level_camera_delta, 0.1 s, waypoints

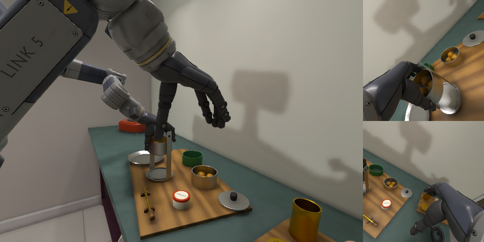R 13 69 323, 6 97 23, 86 -16 48, 96, tips 15 -12 123, 21 106 124, 4 106 125, -13 107 122, -28 104 102. L -78 207 642, 12 97 22, -88 21 -43, 94, tips 15 7 125, 21 -104 125, 4 -102 125, -13 -99 121, -28 -97 106. Base. Camera 360, 0 18 98, 100 -2 0

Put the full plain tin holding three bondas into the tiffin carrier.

R500500500500500500500 L500524500500500500485t500479503i500517503m500506500r500502500l500500500 B500500500
